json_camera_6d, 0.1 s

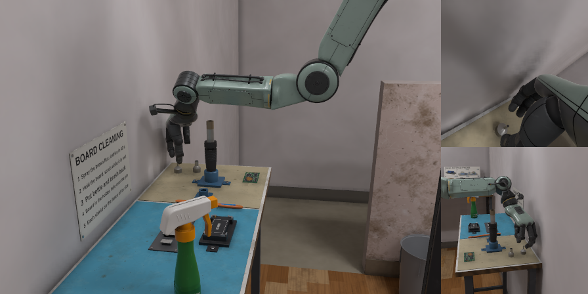R -136 25 1269, 2 95 30, -28 -28 92, 43, tips 20 25 149, 31 87 150, 8 88 149, -13 49 80. Camera 457, -2 -95 -30
{"arm": {"position": [-0.136, 0.025, 1.269], "rotation": [-0.960, 0.104, -0.261, -0.280, -0.281, 0.918], "gripper": 0.043, "thumb": [0.020, 0.025, 0.149], "index": [0.031, 0.087, 0.150], "middle": [0.008, 0.088, 0.149], "ring": [-0.013, 0.049, 0.080]}}

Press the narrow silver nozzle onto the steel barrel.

{"arm": {"position": [-0.134, 0.051, 1.276], "rotation": [-0.960, 0.103, -0.261, -0.280, -0.282, 0.918], "gripper": 0.043, "thumb": [0.020, 0.025, 0.149], "index": [0.031, 0.087, 0.150], "middle": [0.008, 0.087, 0.149], "ring": [-0.013, 0.048, 0.080]}}
